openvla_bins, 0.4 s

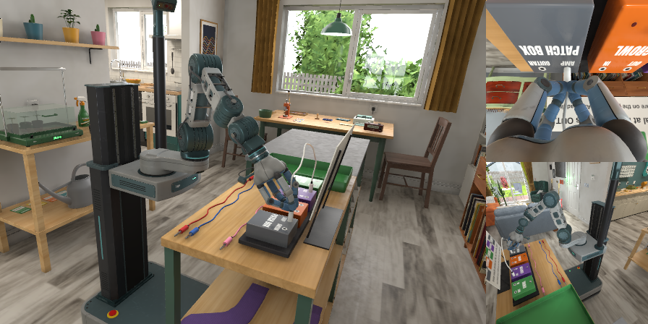R 138 128 937, 52 85 0, 82 -50 27, 3, tips 0 -7 156, 8 0 155, 0 14 159, -14 0 159. Base. Camera 517, 6 -95 -31

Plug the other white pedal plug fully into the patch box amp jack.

128 129 128 128 128 128 7 128 126 130 131 128 131 128 128 128 128 128 128 128 128 128
